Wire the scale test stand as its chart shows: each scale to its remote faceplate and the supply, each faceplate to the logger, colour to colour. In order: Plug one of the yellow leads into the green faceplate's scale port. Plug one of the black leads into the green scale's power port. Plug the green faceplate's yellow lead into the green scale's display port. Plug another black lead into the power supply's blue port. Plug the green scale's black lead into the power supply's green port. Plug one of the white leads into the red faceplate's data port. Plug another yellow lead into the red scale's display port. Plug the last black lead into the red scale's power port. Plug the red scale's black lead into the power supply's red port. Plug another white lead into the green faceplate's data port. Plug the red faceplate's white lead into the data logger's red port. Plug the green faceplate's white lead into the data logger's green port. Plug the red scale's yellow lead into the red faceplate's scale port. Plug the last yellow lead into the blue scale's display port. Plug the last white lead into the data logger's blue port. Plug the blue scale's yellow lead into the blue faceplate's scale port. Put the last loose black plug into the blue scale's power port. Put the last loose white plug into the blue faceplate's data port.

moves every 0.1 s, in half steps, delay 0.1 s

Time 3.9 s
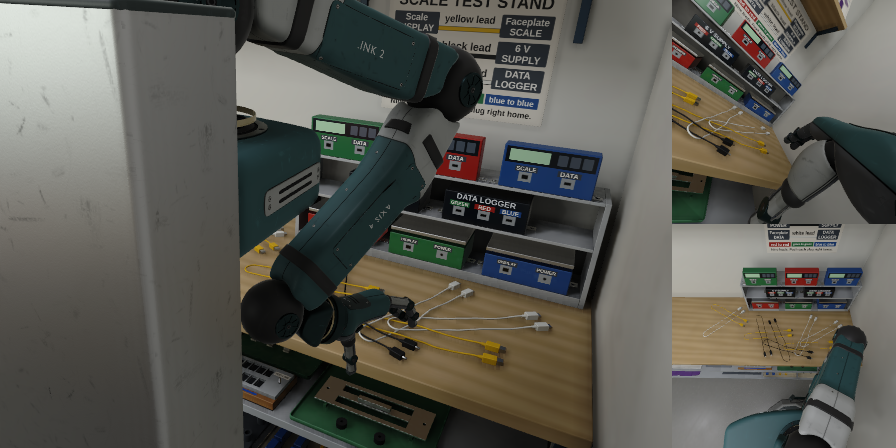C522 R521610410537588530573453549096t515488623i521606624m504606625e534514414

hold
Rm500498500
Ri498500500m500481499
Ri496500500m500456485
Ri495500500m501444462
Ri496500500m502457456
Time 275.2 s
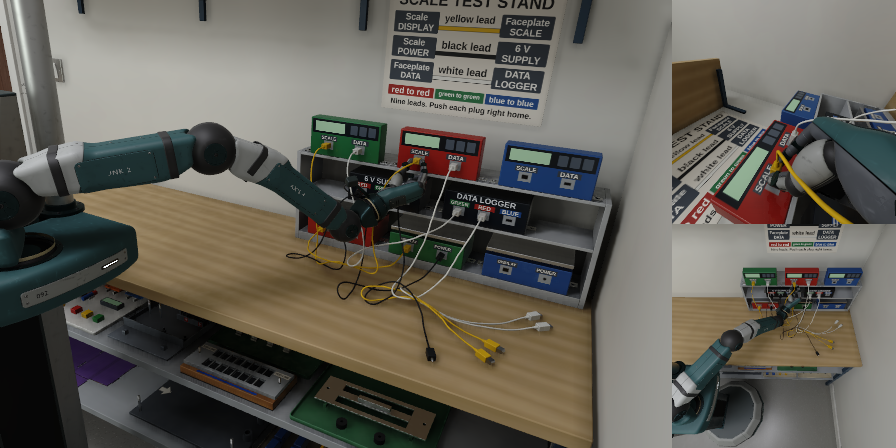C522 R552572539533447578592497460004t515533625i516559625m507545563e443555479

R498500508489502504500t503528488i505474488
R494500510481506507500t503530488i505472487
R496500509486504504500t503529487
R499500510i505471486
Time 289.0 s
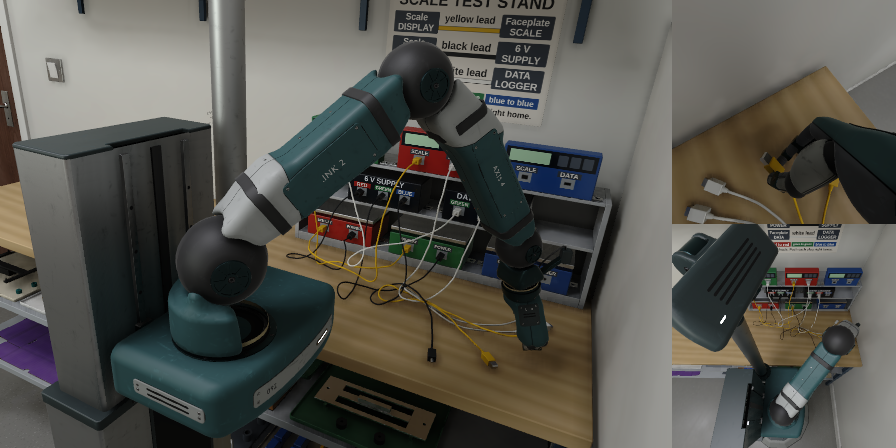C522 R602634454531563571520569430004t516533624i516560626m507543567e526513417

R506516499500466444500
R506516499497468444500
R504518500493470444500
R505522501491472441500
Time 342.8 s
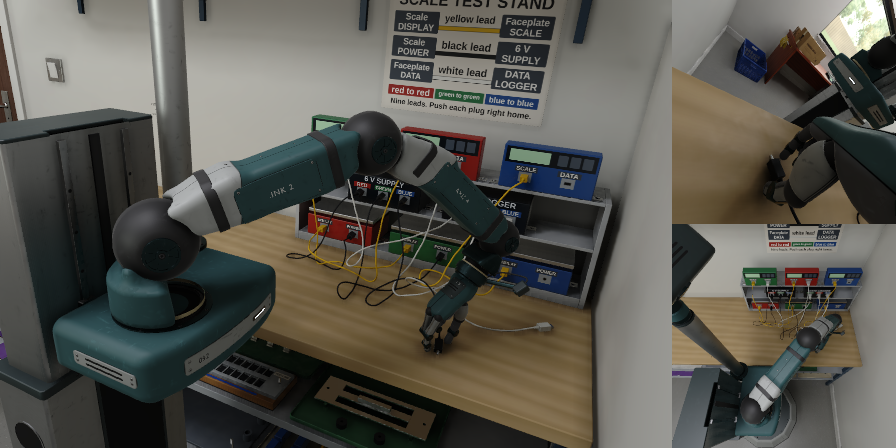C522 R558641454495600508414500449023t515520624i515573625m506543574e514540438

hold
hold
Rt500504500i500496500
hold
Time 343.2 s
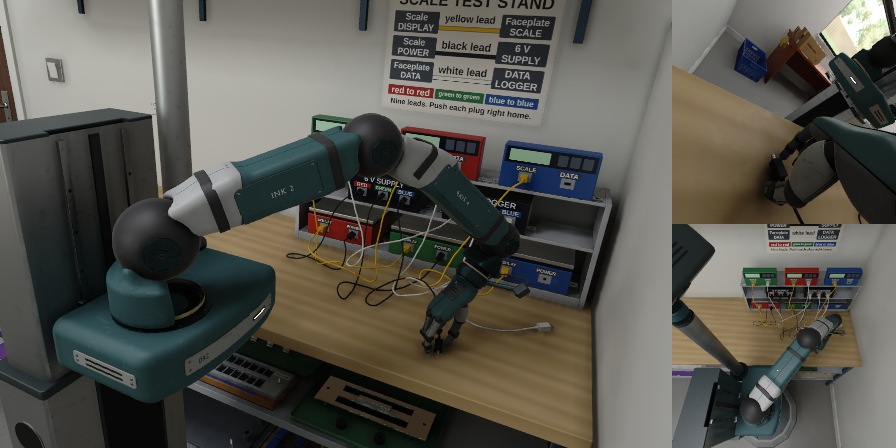C522 R558641454495600508414500449022t515521624i515573625m506543574e515540438

Rt500504500
Rt500504500i500496500
Ri500496500
Rt500503500
Rt500503500i500496500
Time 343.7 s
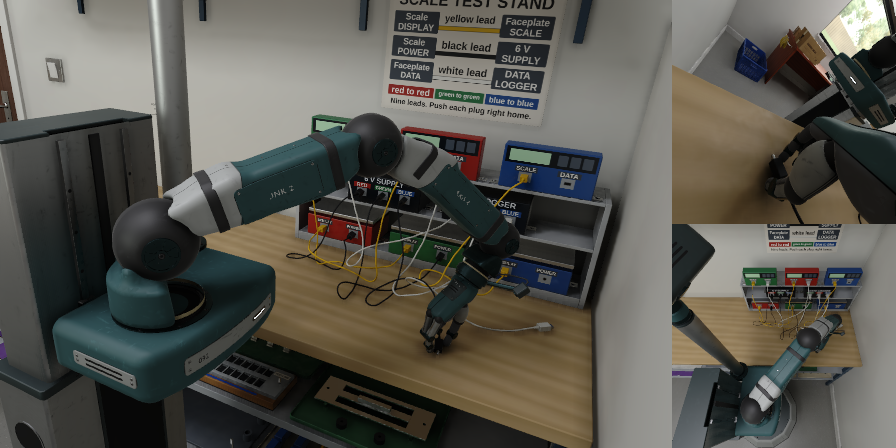C522 R558641454495600508414500449014t515526624i515567625m506543574e514540438

Rt500503500i500496500
Rt500503500i500496500
Rt500504500i500496500
Ri500495500
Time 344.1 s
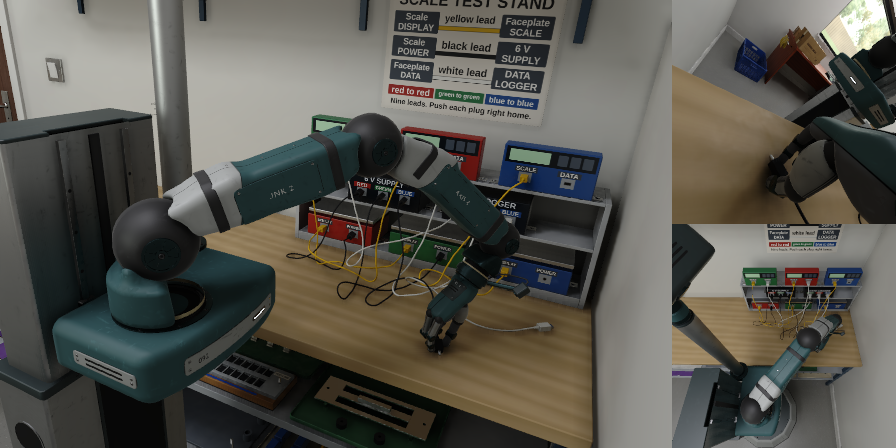C522 R558641454495600508414500449010t515529624i515564625m506543574e514540438

Rt500504500i500497500
Rt500502499i500497499
Rt500507498i501492497m500500498
Rt501512496i502487495m500500497
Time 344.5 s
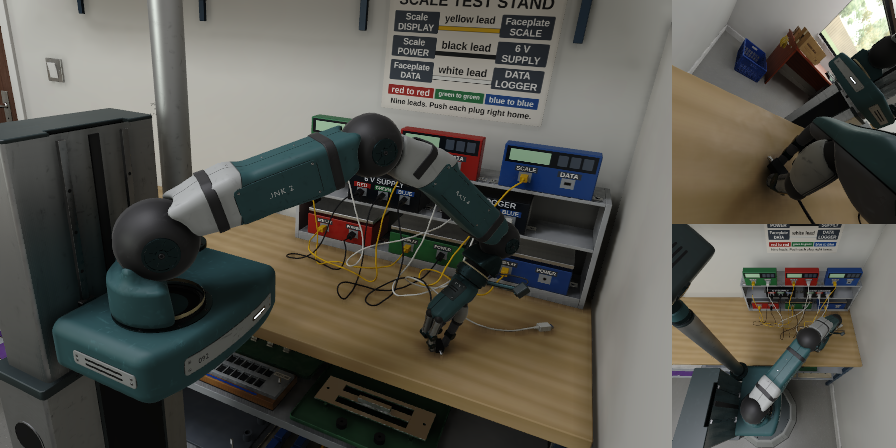C522 R558641454495600508414499449007t515531624i515562625m506543574e514540438

Rt501512496m500500497
Rt502513496m500500497
Rm500500497
Rm500500497
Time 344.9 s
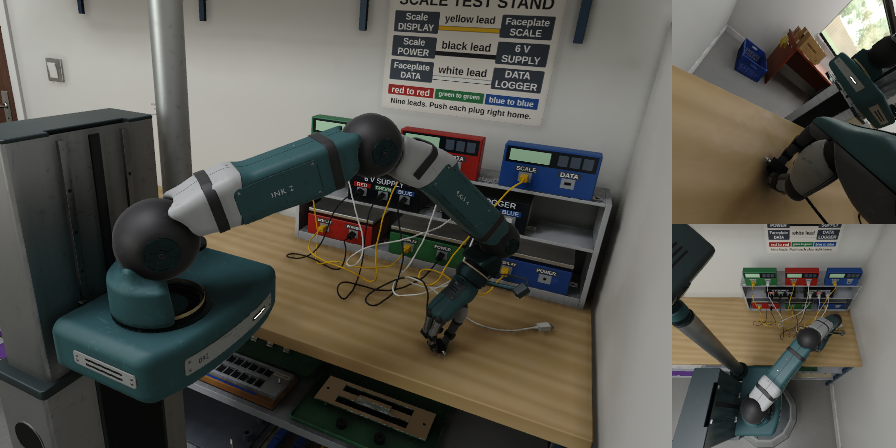C522 R558641454495600508414500449004t515533623i516559624m507543571e515540438

Rm500500497
Rm500500497
hold
R500498500t501510497i501491497m500500497
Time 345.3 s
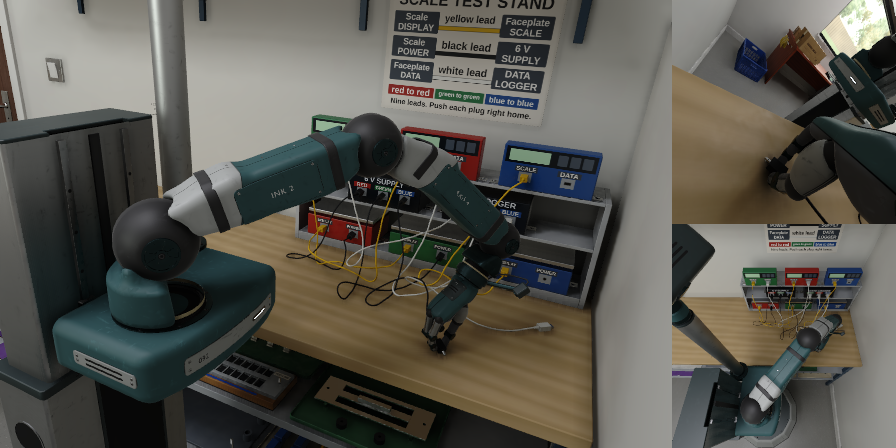C522 R558641454495600508414500449004t515533623i516559624m507543567e515540438

R502488499502500499500t501508498i501494498m500500497
R503478498504498495500t501506499i500495499
R510472497513492490500t501505499i500496499m500501498
R518470494522484482500t501504499i500497499
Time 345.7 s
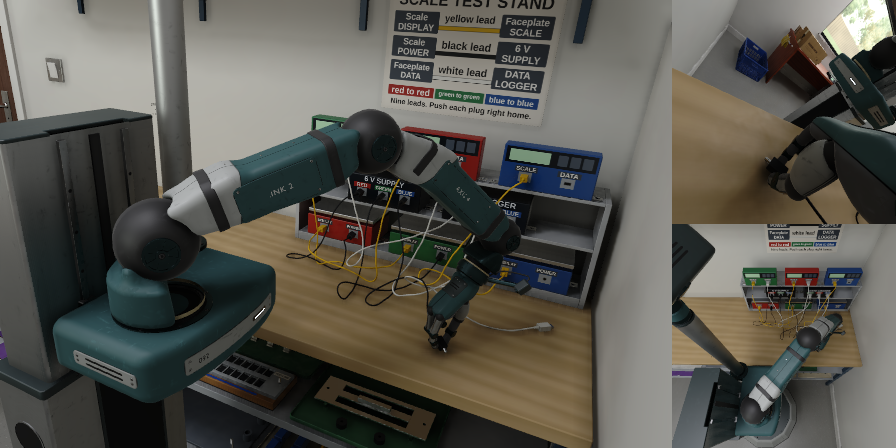C522 R558638454497599511415503448004t515533624i516560625m507544564e513535437

R528478493530476471500t501503499m500501500
R534488492533470462500i500497499m500500502
R539494491533466458500i500498500
R542494492529462455500t501503500m500500502
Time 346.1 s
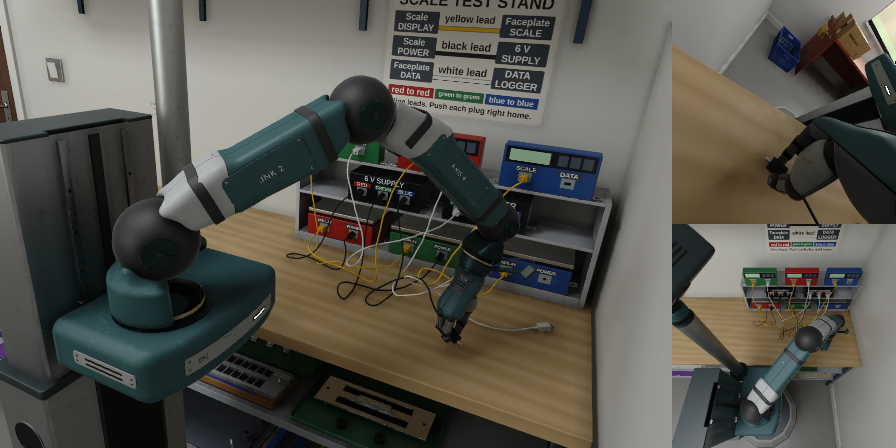C522 R566634453515593534431534437005t515532624i516560625m507544564e507521431

R542494492524462454500m500500502
R538494494520462451500i501496499
R535498496515460450500
R528504496509460448500t500503499m499500501
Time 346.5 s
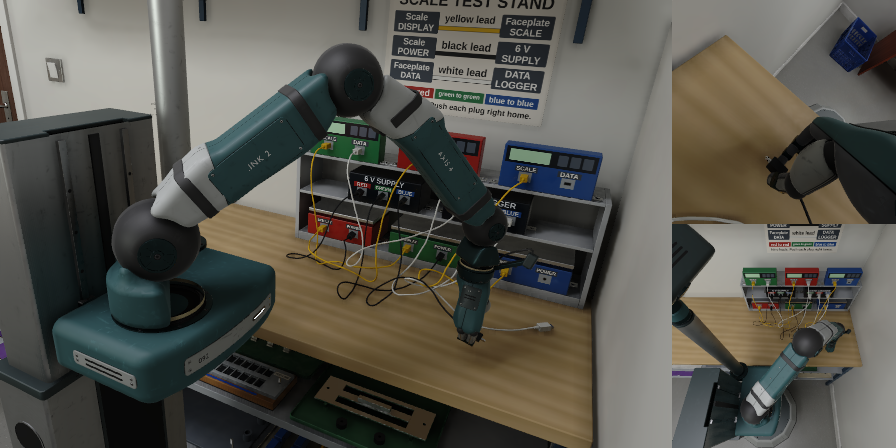C522 R575632453532577556469564430005t516532624i516561625m507544566e502513426

R520512495506460446500i500496499
R514518496501462446500m500500501
R508518498497462446500
R505516497494464446500
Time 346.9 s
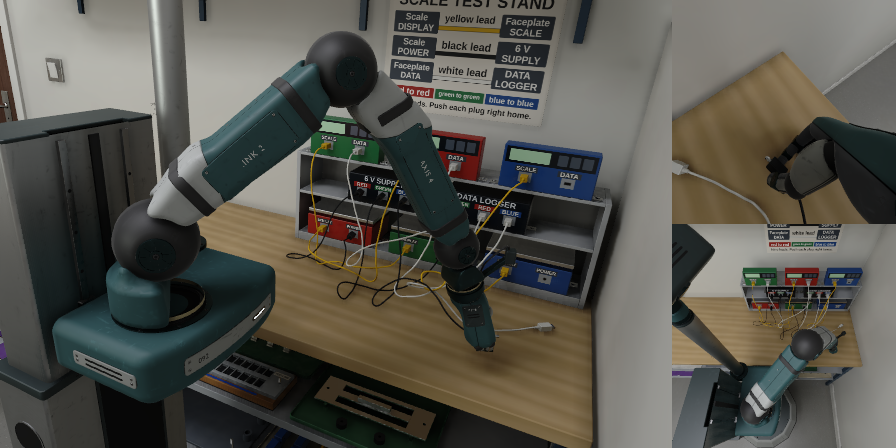C522 R580634453540561569517569429005t516532624i516561625m506544567e502512424

R503516498488466444500
R504520500486468444500
R505522501483472443500
R504524502483476443500
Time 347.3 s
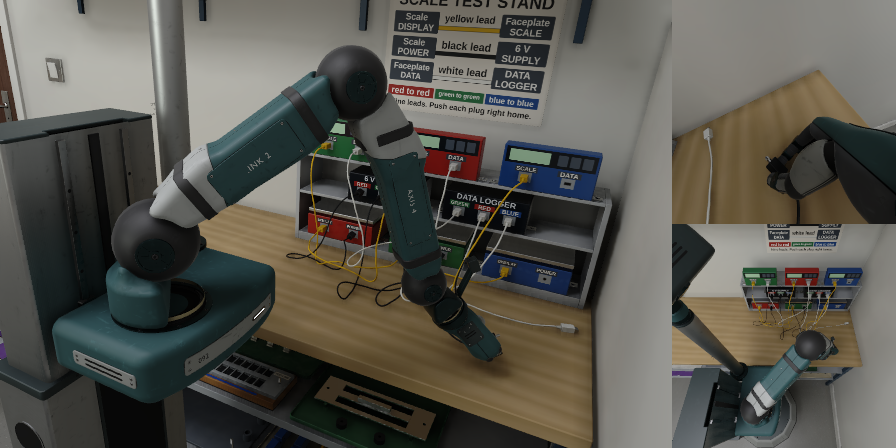C522 R581637453545550574560545434005t516532624i516560625m507544567e508520425

R501524502482478446500
R502522503480482449500
R502516503484488461500
R501510502490494476500
